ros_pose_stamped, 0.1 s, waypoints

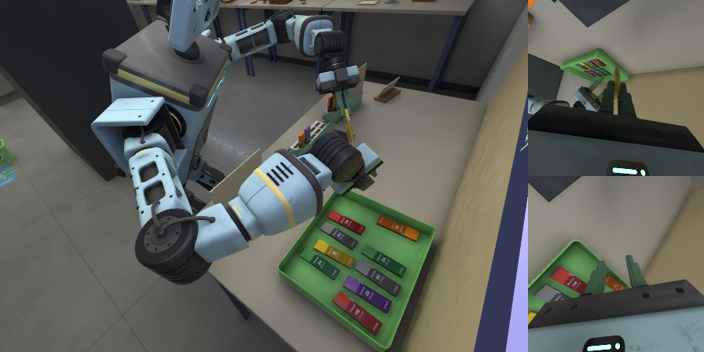R 602 -267 117, 45 45 -77, 71 34 61, 35. L 571 -63 179, 21 -72 -67, 97 25 3, 8. Base. Camera 459 -692 582, -18 67 -72, 98 11 -13
right_pose: {position: {x: 0.6025, y: -0.2670, z: 0.1173}, orientation: {x: 0.473, y: 0.814, z: 0.327, w: 0.084}}
right_gripper: {position: 0.0351}
left_pose: {position: {x: 0.5715, y: -0.0626, z: 0.1787}, orientation: {x: 0.565, y: 0.717, z: -0.238, w: 0.332}}
left_gripper: {position: 0.0081}
base: {forward: 0.0000, left: 0.0000, turn_left: 0.000}

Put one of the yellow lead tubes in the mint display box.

right_pose: {position: {x: 0.5860, y: -0.2953, z: 0.0977}, orientation: {x: 0.398, y: 0.898, z: 0.184, w: 0.044}}
right_gripper: {position: 0.0358}
left_pose: {position: {x: 0.5248, y: -0.0055, z: 0.1868}, orientation: {x: 0.678, y: 0.653, z: -0.160, w: 0.298}}
left_gripper: {position: 0.0056}
base: {forward: 0.0001, left: 0.0002, turn_left: -0.001}
